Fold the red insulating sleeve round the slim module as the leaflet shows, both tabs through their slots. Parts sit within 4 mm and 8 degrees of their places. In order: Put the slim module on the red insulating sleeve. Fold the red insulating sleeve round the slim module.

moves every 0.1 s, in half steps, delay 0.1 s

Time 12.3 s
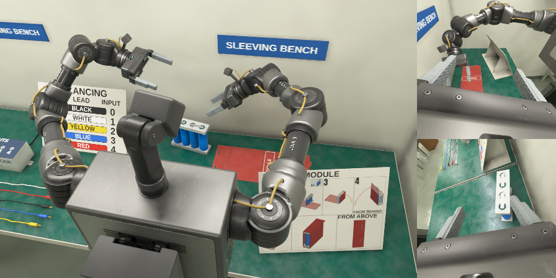C546 R484725514419558505518517597087e558671445 L449671496591524467462517409110e351686475

R426578539513524482500
R428574536512522483500
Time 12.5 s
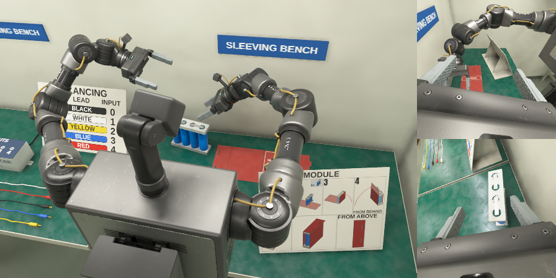C546 R474735519425565516528509596087e552674448 L449671496591524467462517409110e351686475

R443558529509518487500
R461540520506514490500
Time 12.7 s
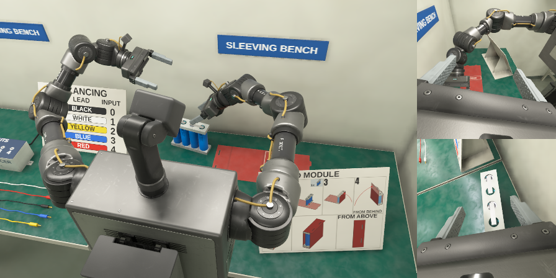C546 R468741522429567522533505594087e546678450 L449671496591524467462517409110e351686475

R480522510504508496500
hold
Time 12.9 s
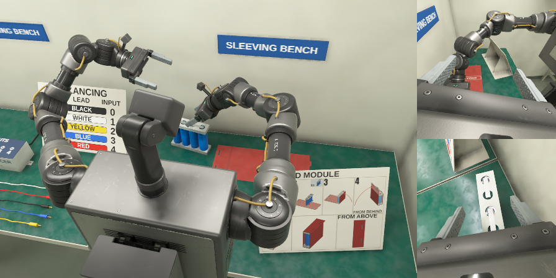C546 R463746524434570527539500592087e541680451 L449671496591524467462517409110e351686475

hold
hold
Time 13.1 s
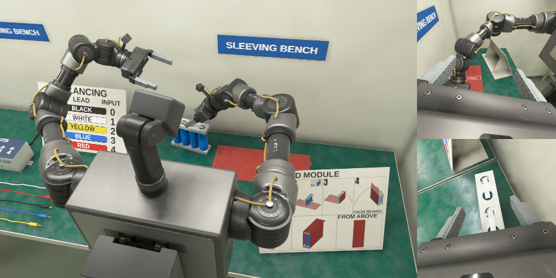C546 R463747525434570528539500592087e540681451 L449671496591524467462517409110e351686475

hold
R493512504
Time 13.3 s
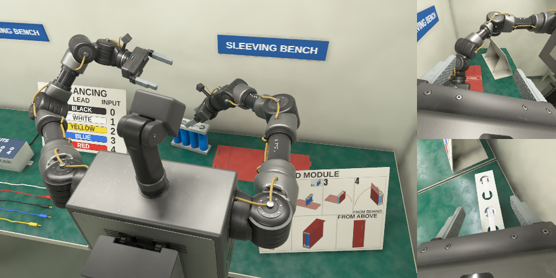C546 R463747524434569528539500592087e540681451 L449670496591524467462517409110e351686475

R487526509500502500489
R481540512
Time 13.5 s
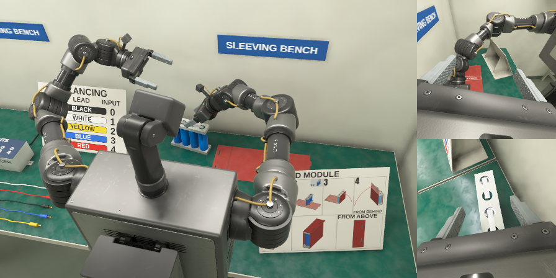C546 R462748525434569528539500592087e540681451 L449670496591524467462517409110e351686475

R478548513500500500487
R477548512500500500500
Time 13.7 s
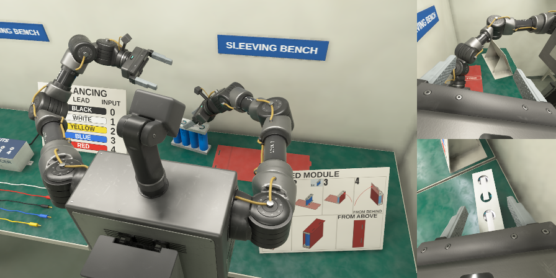C546 R460753526434569529540500592070e536684452 L449671496591524467462517409110e351686475

R479540508500500500496
R485530505
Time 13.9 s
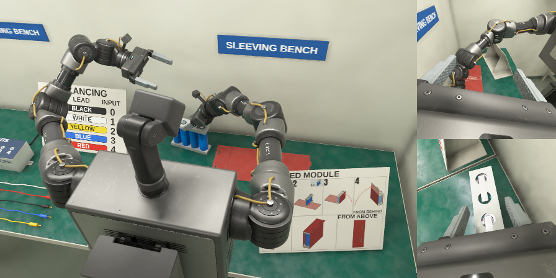C546 R458758528434569528540500592065e532688452 L449671496591524467462517409110e351686475

R491522504
R495512503
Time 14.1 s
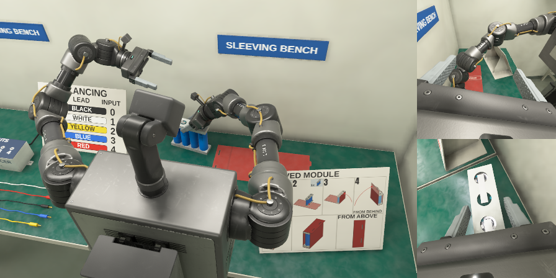C546 R456761528434569528539500592065e528691452 L449671496591524467462517409110e351686475

hold
hold
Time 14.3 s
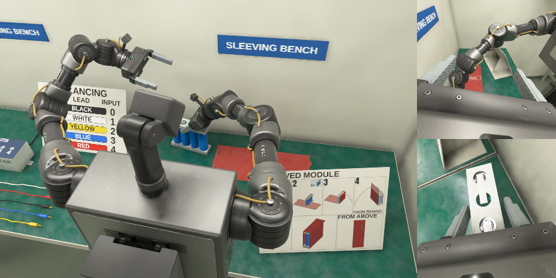C546 R456762528434569528539500592065e527692452 L449671496591524467462517409110e351686475

R500498500500502500460
R500498500500502500460
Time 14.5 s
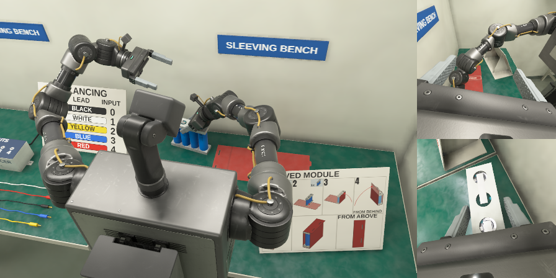C546 R456762528434569528540500592065e527692452 L449671496591524467462517409110e351686475

R500498500500500500460
R500500500500500500460
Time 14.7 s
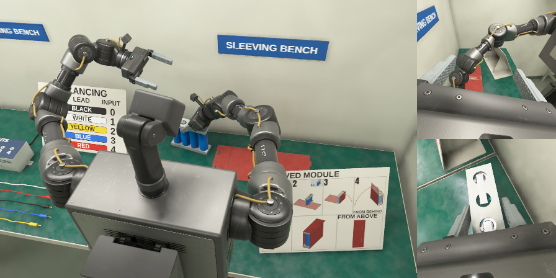C546 R456761528434569529540500592058e527692452 L449671496591524467462517409110e351686475

R500500500500500500490
R500500500500500500490
R500500500500500500490
hold
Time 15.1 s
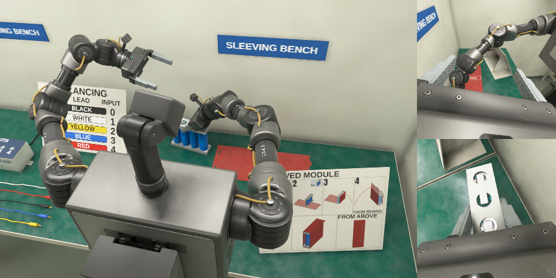C546 R456761528434569529540500592049e527692452 L449671496591524467462517409110e351686475

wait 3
R500494500
R502486499
R504474498
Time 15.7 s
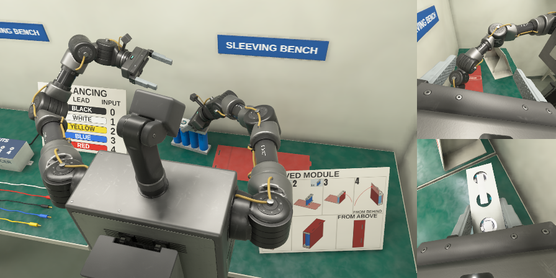C546 R456761528434569529540500592049e527692452 L449671496591524467462517409110e351686475

R512462496500504500500
R533452486499514498500
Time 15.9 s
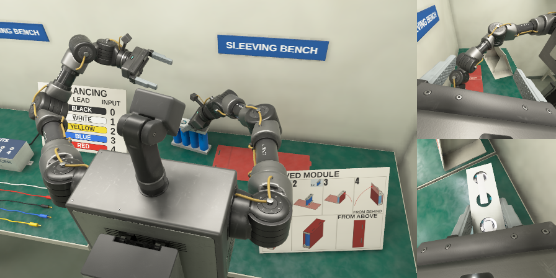C546 R456761528434570528540501592049e528691452 L449671497591524467462517409110e351686475

R557452471496526497500
R578450459494532496500
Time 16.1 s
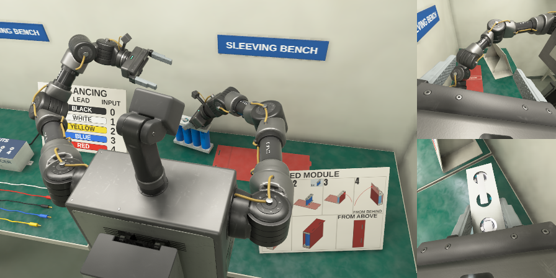C546 R460757527438571533547501588049e532688452 L449671497591524467462517409110e351686475

R585452460494532496500
R584462463494534496500
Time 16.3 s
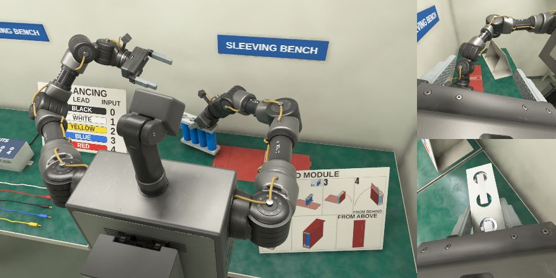C546 R466754524442573537555502583049e543684450 L449671497591524467462517409110e351686475

R576472464496536496500
R574476465496536497500
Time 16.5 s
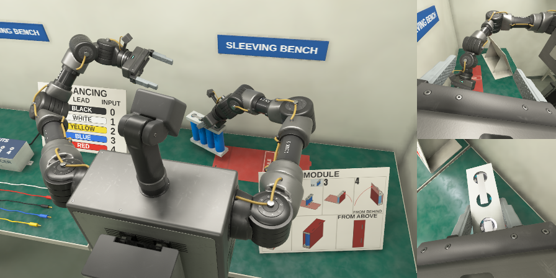C546 R476751521449575542566502575049e552681448 L449671496591524466462517409110e351686475

R574476465498536496500
R579480465498536496500e551482472 Le501500502
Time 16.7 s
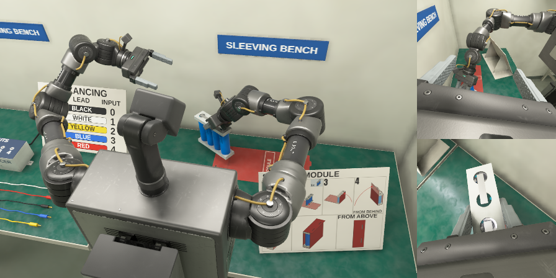C546 R485750517458577549577502563049e559679445 L449671497591524467462517409110e351686475

R581484464499536498500e549478473
R581488466501538497500
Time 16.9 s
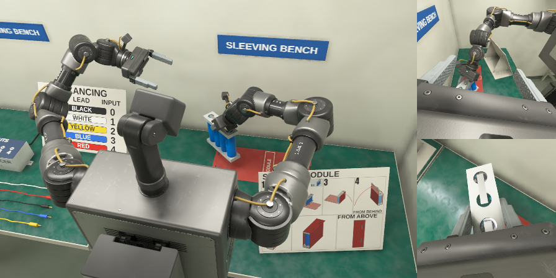C546 R494749514467578553585501552049e564678442 L449671497591524467462517409110e351686475

R579492465503538496500
R579494465504538498500
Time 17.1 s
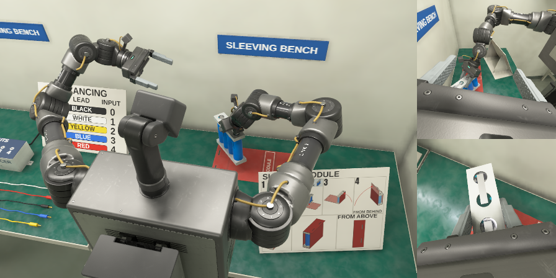C546 R502749511476578558592499540049e569676439 L449671497591524467462517409110e351686475

R581498466504538500500
R581502466506536499500
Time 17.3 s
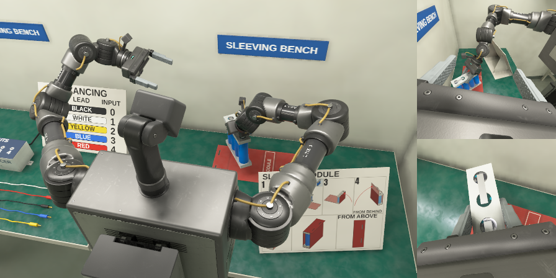C546 R511750508484577562596498527049e573676437 L449671497591524467462517409110e351686475

R583506465506536499500
R583510465507536501500
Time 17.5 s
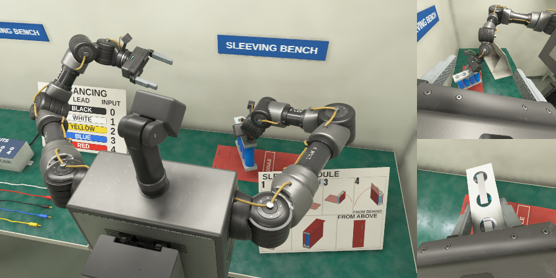C546 R519751505493575566599498514049e577677434 L449671497591524467462517409110e351686475

R583512465507536501500e533506472
R577512466507534501500e529512472
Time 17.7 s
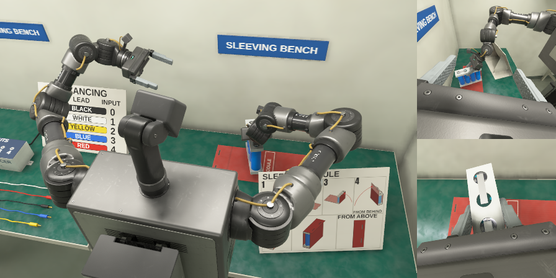C546 R528753502501573568600498500049e581679431 L449671497591524467462517409110e351686475

R572512469507530501500e527512473
R552510474507522501500e522514478
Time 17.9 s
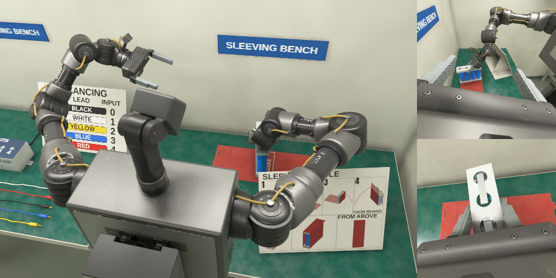C546 R535755500508572569600499490049e584681428 L449671497591524467462517409110e351686475

R534502483505514502500e514502484
R514494488
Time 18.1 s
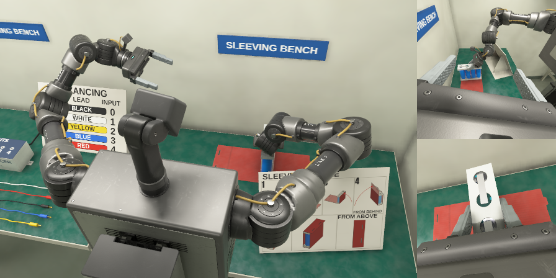C546 R542758497514570570598500481049e587683425 L450671496591524467462517409110e351686475

hold
hold
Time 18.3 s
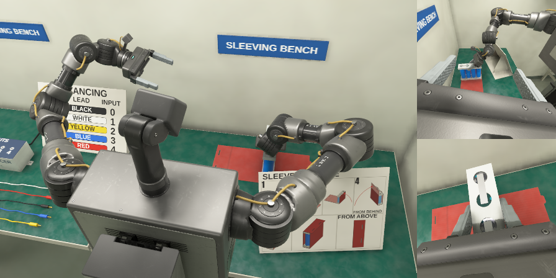C546 R544758497514570570598501479049e588683424 L450671497591524467462517409110e351686475

R496488496502502499500
hold
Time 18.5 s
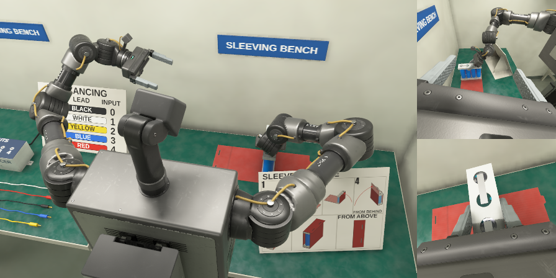C546 R544758497515570570598500479049e588683424 L449671497591524467462517409110e351686475

hold
hold
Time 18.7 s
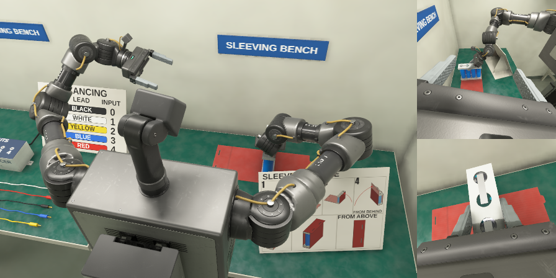C546 R544758497515570570598500478049e587683424 L449671497591524467462517409110e351686475

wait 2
R496486493
hold
R496486493
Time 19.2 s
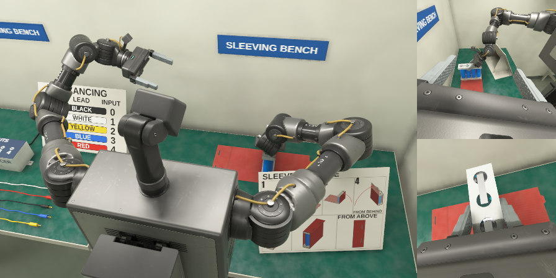C546 R544758496515570570598500478049e587683424 L449671497591524467462517409110e351686475

hold
hold
